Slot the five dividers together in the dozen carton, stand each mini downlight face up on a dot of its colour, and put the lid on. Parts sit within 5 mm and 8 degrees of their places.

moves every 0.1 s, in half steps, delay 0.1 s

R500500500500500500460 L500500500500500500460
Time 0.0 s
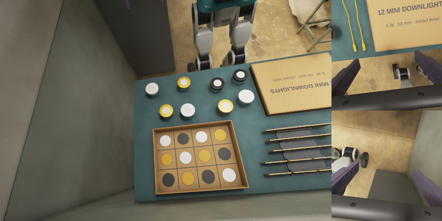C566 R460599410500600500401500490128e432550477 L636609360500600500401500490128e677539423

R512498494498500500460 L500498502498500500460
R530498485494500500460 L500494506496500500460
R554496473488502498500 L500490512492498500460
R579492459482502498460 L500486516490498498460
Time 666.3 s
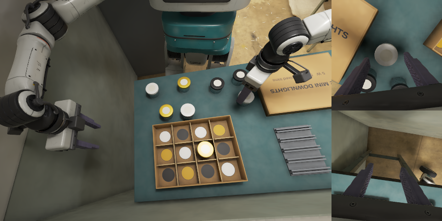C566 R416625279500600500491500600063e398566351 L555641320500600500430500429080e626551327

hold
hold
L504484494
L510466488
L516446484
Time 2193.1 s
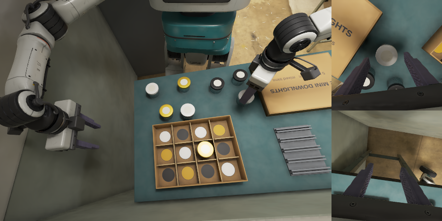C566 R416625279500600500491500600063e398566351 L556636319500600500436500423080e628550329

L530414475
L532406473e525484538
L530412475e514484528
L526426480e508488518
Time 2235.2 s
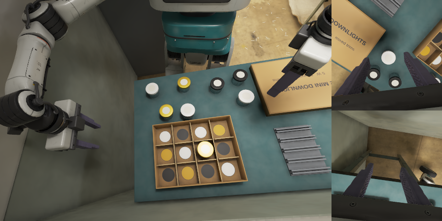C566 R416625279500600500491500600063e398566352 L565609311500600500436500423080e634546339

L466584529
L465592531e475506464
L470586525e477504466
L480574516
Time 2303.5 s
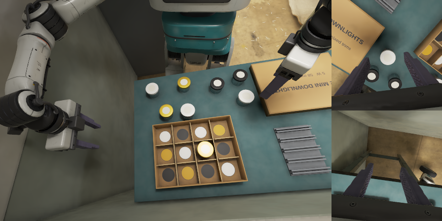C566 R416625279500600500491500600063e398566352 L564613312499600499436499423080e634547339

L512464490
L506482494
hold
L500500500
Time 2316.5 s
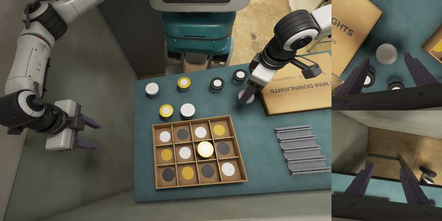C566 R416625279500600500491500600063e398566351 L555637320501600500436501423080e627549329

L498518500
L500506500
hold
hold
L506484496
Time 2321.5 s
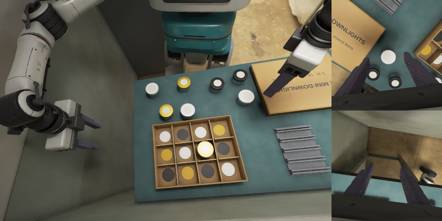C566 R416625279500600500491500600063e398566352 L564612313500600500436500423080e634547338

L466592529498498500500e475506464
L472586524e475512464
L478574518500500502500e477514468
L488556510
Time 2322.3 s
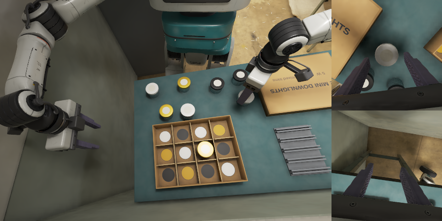C566 R416625279500600500491500600063e398566351 L555641320500600500437500423080e626550327

hold
L506484494
L512468490
L518446486
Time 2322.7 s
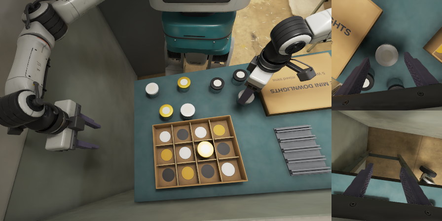C566 R416625279500600500491500600063e398566352 L556638319500600500437500423080e627550328

L524430482
L528414476
L530406473e519482534
L530412475e512482528
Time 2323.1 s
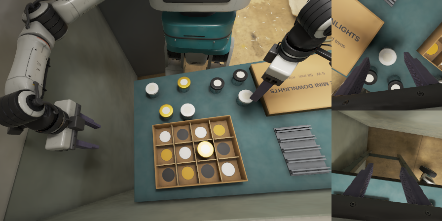C566 R416625279500600500491500600063e398566352 L561622315499600500437499423080e633549336

L526424480e508486520
L520444486
L512464490
L506484494
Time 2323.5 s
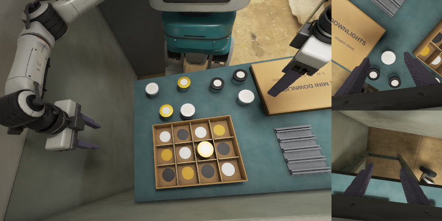C566 R416625279500600500491500600063e398566352 L566607311499600500437499423080e635546341

hold
L500500500
hold
L498502500
L494516504
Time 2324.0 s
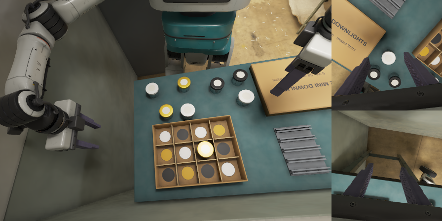C566 R416625279500600500491500600063e398566352 L566606310500600500437500423080e635546341

L488532512
L478552518
L470570525
L466584529e480500472
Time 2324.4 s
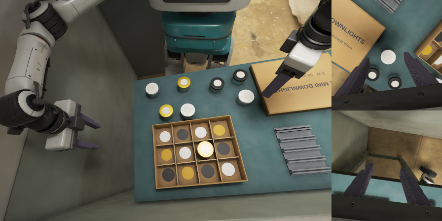C566 R416625279500600500491500600063e398566352 L563615313500600500437500423080e634546339

L464592529e471504462
L470586523e473510462
L478574518
L488556510
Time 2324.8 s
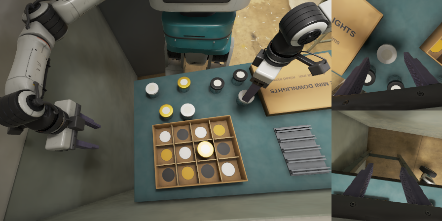C566 R416625279500600500491500600063e398566352 L556634319501600500437500423080e628547331

L494538506
L498520500e500516494
L500506500
hold
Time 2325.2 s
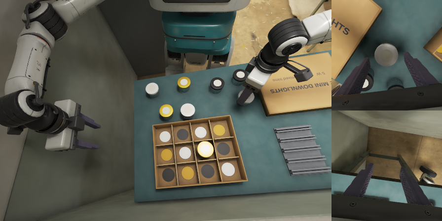C566 R416625279500600500491500600063e398566351 L555641320500600500437500423080e626551327

hold
L504484494
L512466490
L518446486
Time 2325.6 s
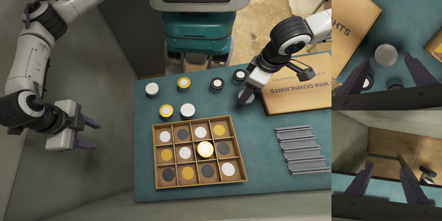C566 R416625279500600500491500600063e398566352 L555638319500600500437500423080e627551328

L524430482
L530414475
L532406473
L530412477e512482528
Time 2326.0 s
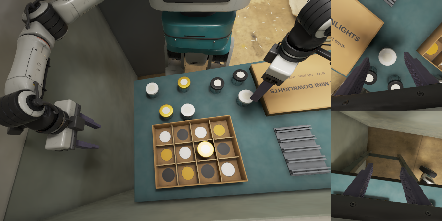C566 R416625279500600500491500600063e398566352 L561622315499600499437499423080e633549335

L526426480
L518446484
L512464490
L506482496
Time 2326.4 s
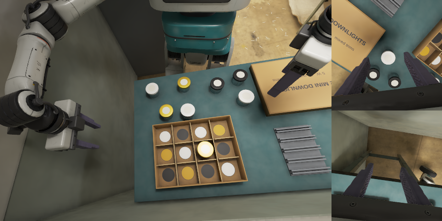C566 R416625279500600500491500600063e398566352 L566607311499600500437499423080e635547340

hold
hold
hold
hold
L494516504
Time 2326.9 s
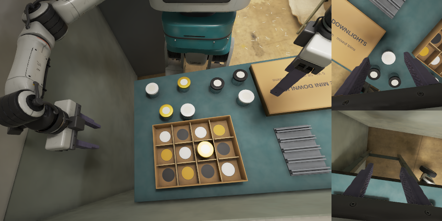C566 R416625279500600500491500600063e398566352 L566606310500600500437500423080e635546340

L486534510
L478554518
L470570525500502500500
L464584529e479502470
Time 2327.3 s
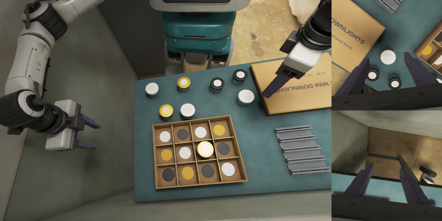C566 R416625279500600500491500600063e398566351 L563615313500600500436500423080e634547338

L464592529e471504462
L472586524e473510464
L480574518
L488556510
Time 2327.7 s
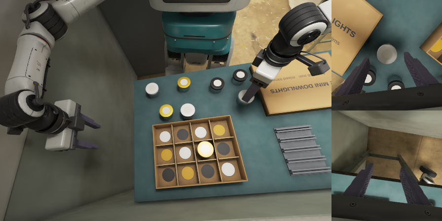C566 R416625279500600500491500600063e398566351 L556634319501600500436500423080e628548331

L494538504
L496518500
L500506500
hold
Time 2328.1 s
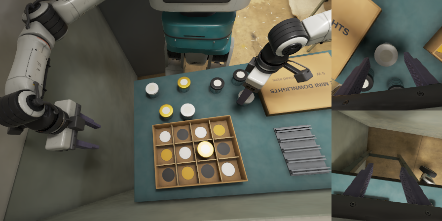C566 R416625279500600500491500600063e398566351 L555641320500600500436500423080e626551327

hold
L504484496
L510466490
L518446486
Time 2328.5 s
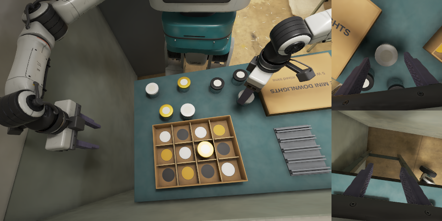C566 R416625279500600500491500600063e398566352 L555638319500600500436500423080e627551328

L524430482
L530414475e525480540
L532406473e517480534
L528412476
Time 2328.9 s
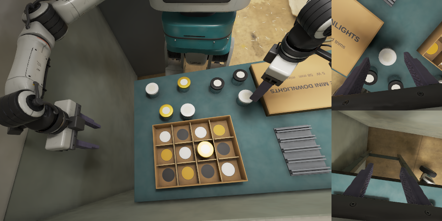C566 R416625279500600500491500600063e398566352 L561622315500600499436499423080e632548335

L526426480
L520444484
L512464490
L506482496
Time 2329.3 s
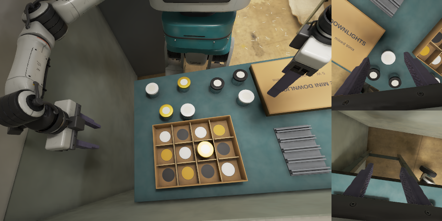C566 R416625279500600500491500600063e398566352 L566607311499600500436499423080e635547340

hold
hold
hold
L494516504
L486534510
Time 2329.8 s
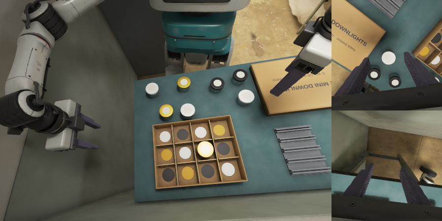C566 R416625279500600500491500600063e398566352 L566606310500600500436500423080e635546340

L476554518
L470570525e486500480
L466584529
L466592529
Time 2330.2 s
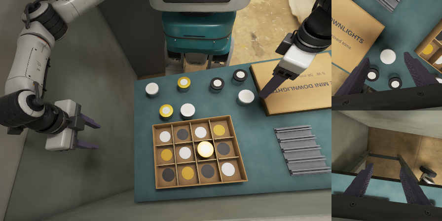C566 R416625279500600500491500600063e398566352 L562617314501600500436500423080e633547337

L470586525
L478574518
L488556510e482510478
L494538504
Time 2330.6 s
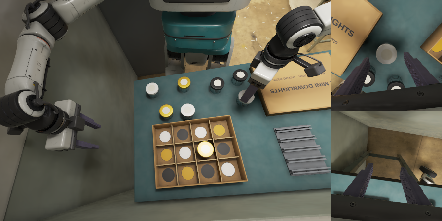C566 R416625279500600500491500600063e398566351 L556636319501600500436500423080e627550329

L498518502
L500506500
L500500500
hold
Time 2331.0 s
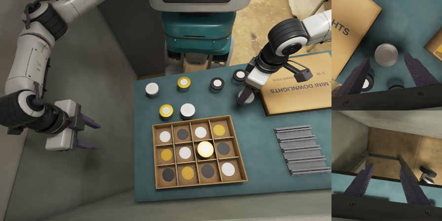C566 R416625279500600500491500600063e398566351 L555641320500600500436500423080e626551327

L500496500
L504484496
L510468490
L518448484
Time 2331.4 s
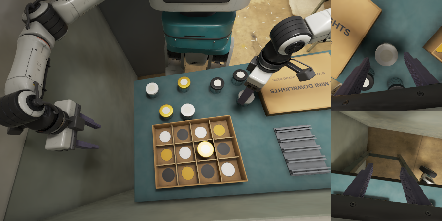C566 R416625279500600500491500600063e398566352 L555638319500600500436500423080e627550328

L524430482
L530414477
L532406473e521484536
L530412475e512482528
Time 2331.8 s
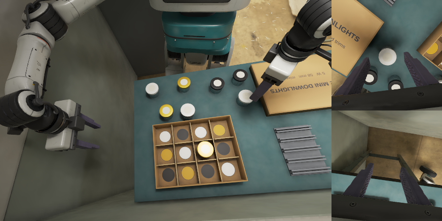C566 R416625279500600500491500600063e398566352 L561622315500600500436499423080e632549335

L526426480
L518446484
L512464488
L506482494
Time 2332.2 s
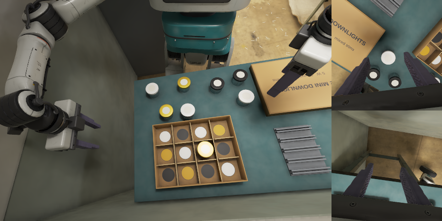C566 R416625279500600500491500600063e398566352 L566607311500600500436499423080e635547340

L502494498
hold
hold
L494516506
L486534512
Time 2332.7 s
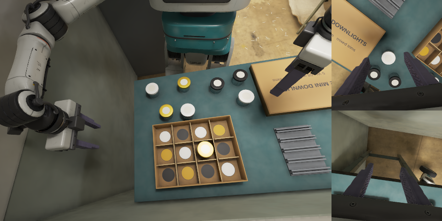C566 R416625279500600500491500600063e398566351 L566606310500600500436500423080e635546340

L478554518
L470570525
L466584529e477502470
L466592529e473502464
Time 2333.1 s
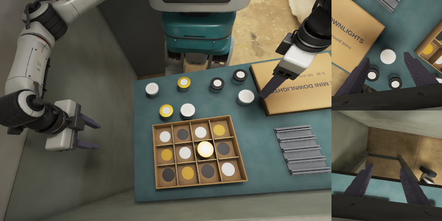C566 R416625279500600500491500600063e398566351 L562617314500600500436500423080e633547337

L472586524
L478574518
L486556510
L494538504
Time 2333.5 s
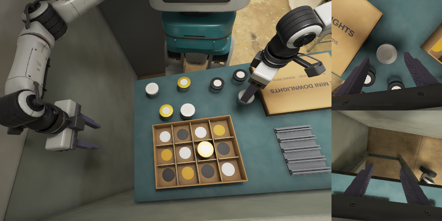C566 R416625279500600500491500600063e398566351 L556635319501600500436500423080e627549329

L498520502
hold
hold
hold
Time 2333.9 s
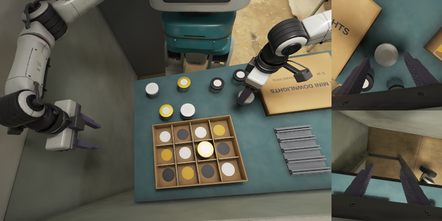C566 R416625279500600500491500600063e398566352 L555641320500600500436500423080e626551327

hold
L506484494
L512466490
L518446486
L524430482e523482536
